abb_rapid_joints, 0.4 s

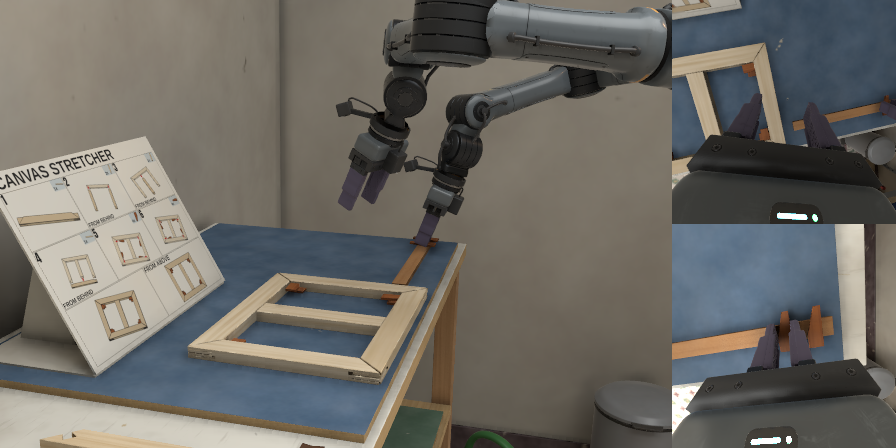R joints 81 25 -100 83 -59 -20 -52, 593 -96 38, 33 10 -94, 28 -96 0, 19. L joints 98 43 -101 104 -69 -16 -36, 578 209 182, 42 -4 -91, -9 -100 0, 60. Torso joints 458. Base. Camera -83 1345 460, 51 -82 -24, -85 -53 1
T_ROB_R: MoveAbsJ [80.8,24.6,-100.1,82.8,-59.5,-19.6,-51.5], vmax, fine, tool0;
T_ROB_R: g_MoveTo 19.2;
T_ROB_L: MoveAbsJ [98.3,43.5,-100.6,103.9,-69.3,-15.8,-36.5], vmax, fine, tool0;
T_ROB_L: g_MoveTo 59.7;
Set_torso [458.2];
Set_base [0.0,0.0,0.0];

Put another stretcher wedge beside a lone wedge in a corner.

T_ROB_R: MoveAbsJ [83.5,26.1,-97.5,85.4,-62.8,-17.4,-49.7], vmax, fine, tool0;
T_ROB_R: g_MoveTo 12.6;
T_ROB_L: MoveAbsJ [91.5,50.5,-95.4,103.3,-55.8,-5.8,-40.9], vmax, fine, tool0;
T_ROB_L: g_MoveTo 55.7;
Set_base [0.0,-0.1,0.0];
